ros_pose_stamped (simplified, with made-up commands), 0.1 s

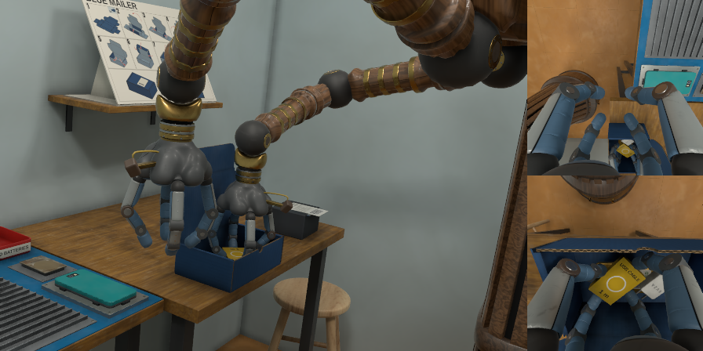R 538 109 832, 1 0 -100, 68 73 1, 53, tips 0 -33 178, 52 1 179, 0 39 179, -52 1 179. L 481 454 967, 0 0 -100, 68 73 0, 56, tips 0 38 179, 38 0 179, 0 -38 179, -38 0 179. Base. Camera -119 1210 1309, 48 -85 -21, -86 -50 11
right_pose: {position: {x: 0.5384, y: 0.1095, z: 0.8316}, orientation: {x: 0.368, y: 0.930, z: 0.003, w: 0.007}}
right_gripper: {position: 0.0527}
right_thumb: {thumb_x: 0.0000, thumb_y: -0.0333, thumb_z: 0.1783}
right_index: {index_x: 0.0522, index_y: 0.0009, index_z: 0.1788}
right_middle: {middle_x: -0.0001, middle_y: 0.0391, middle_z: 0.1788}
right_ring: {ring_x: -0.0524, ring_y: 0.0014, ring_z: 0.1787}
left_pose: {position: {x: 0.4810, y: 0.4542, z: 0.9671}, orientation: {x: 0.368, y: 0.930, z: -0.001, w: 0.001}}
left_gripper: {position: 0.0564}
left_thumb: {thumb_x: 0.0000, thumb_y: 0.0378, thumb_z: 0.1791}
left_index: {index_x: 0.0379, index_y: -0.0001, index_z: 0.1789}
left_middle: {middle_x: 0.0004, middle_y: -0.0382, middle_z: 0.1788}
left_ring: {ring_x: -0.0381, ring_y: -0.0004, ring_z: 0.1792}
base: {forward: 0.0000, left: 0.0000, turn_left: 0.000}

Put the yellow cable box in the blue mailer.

right_pose: {position: {x: 0.5384, y: 0.1092, z: 0.8317}, orientation: {x: 0.369, y: 0.930, z: 0.004, w: 0.007}}
right_gripper: {position: 0.0389}
right_thumb: {thumb_x: 0.0000, thumb_y: -0.0327, thumb_z: 0.1778}
right_index: {index_x: 0.0512, index_y: 0.0010, index_z: 0.1783}
right_middle: {middle_x: -0.0002, middle_y: 0.0381, middle_z: 0.1784}
right_ring: {ring_x: -0.0514, ring_y: 0.0014, ring_z: 0.1782}
left_pose: {position: {x: 0.4810, y: 0.4544, z: 0.9670}, orientation: {x: 0.368, y: 0.930, z: -0.001, w: 0.001}}
left_gripper: {position: 0.0565}
left_thumb: {thumb_x: 0.0000, thumb_y: 0.0380, thumb_z: 0.1791}
left_index: {index_x: 0.0386, index_y: -0.0001, index_z: 0.1789}
left_middle: {middle_x: 0.0004, middle_y: -0.0385, middle_z: 0.1793}
left_ring: {ring_x: -0.0384, ring_y: -0.0004, ring_z: 0.1792}
base: {forward: -0.0001, left: 0.0001, turn_left: 0.000}
